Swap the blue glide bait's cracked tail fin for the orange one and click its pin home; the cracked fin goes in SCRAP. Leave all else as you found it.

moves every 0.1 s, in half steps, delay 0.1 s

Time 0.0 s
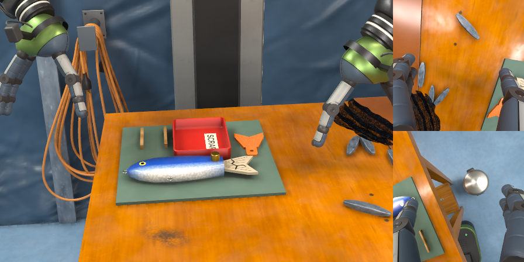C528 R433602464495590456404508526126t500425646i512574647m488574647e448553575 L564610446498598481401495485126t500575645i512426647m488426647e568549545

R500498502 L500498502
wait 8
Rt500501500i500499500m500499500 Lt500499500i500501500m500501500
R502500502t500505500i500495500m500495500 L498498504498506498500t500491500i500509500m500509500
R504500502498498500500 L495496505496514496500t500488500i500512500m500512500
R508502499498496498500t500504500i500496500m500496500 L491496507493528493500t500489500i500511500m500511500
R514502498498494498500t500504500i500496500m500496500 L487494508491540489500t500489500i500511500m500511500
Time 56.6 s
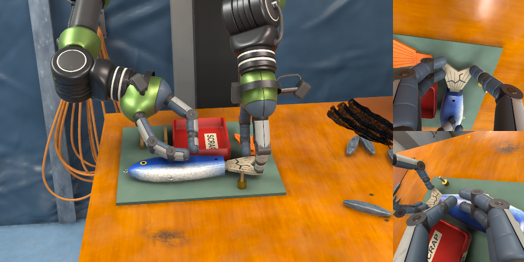C528 R493617453561555443421539453002t500489645i512509647m488508646e450545548 L522623455500600500510500400036t500526645i512473647m488473647e552550551

hold
Rm500544505 L504504500t500492498i500507498m500508498
L504502500t500498499i500502499m500503499
Rm500545505 L502500500t500505500i500496500m500497500
L500500500t500508501i500491501m500495500
Rm500544506 L492498499t500509501
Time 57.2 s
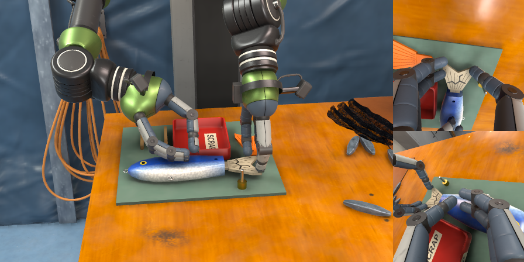C528 R493617453561555443421539453003t500489645i512509647m488509646e450545548 L523623455500600500510500401038t500527645i512473646m488472647e552550551

L486498498
L481500496t500502500
Rm500543506 L483502496
L488504497
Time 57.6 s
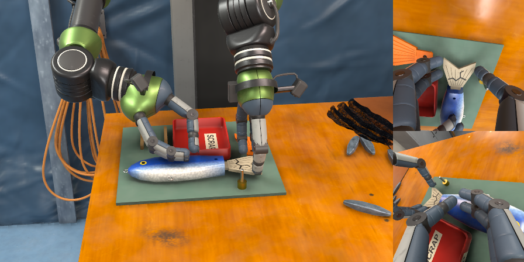C528 R493617453561555443421538453003t500489645i512509647m488509646e450545548 L521623455500600500510500400049t500534646i512468647m488468647e552550550

L494506497
hold
Rm500542506
hold
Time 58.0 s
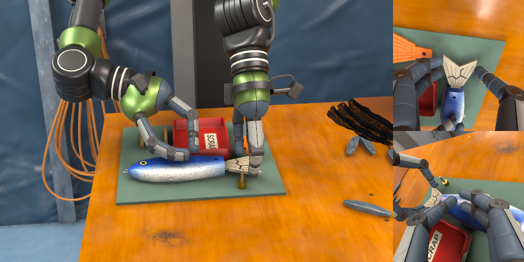C528 R493617453561555443421538453003t500489645i512509647m488509646e450545548 L520623455500600500510500401049t500534646i512468647m488468647e551550550

hold
Lt500495500i500505500m500505500
hold
Lt500495500i500505500m500505500
Rm500541506 Lt500495500i500505500m500505500
Lt500495500i500505500m500505500
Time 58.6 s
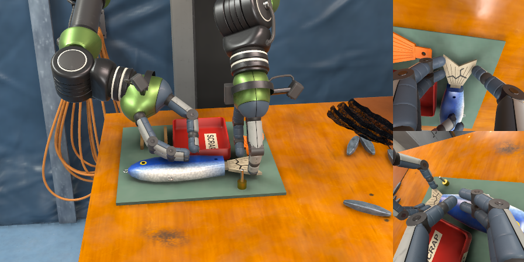C528 R493617453561555443421538453003t500489645i512509647m488509646e450545548 L520623455500600500510500401040t500529646i512472647m488473647e551550550

Lt500495500i500506500m500505500
Lt500495500i500501500m500505500
Lt500499500m500505500
Rm500540506 Lt500498499i500503499m500502499
Lt500494498i500506498m500505498
Lt500489497i500509498m500508498
Lt500487496i500511497m500510497
Rm500540507
hold
Rm500539507
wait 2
L500500500
L500498500
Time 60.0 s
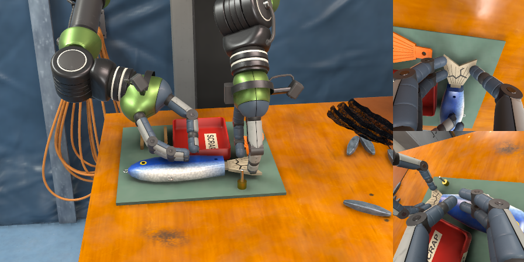C528 R493617453561555443421538453002t500489645i512509647m488508646e450545548 L520623455500600500510500400034t500526646i512474647m488476647e551550550

L504496500
L508496499
L514498500
L516500502
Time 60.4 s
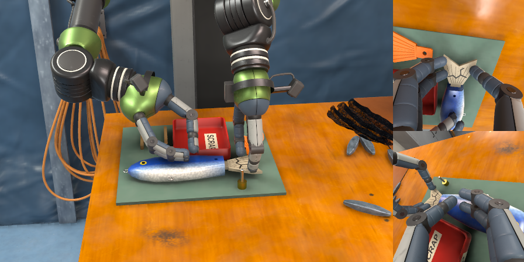C528 R493617453561555443421539453002t500489645i512509647m488508646e450545548 L520622455500600500510500400034t500526646i512474647m488476647e551550550

L514500500
hold
hold
hold
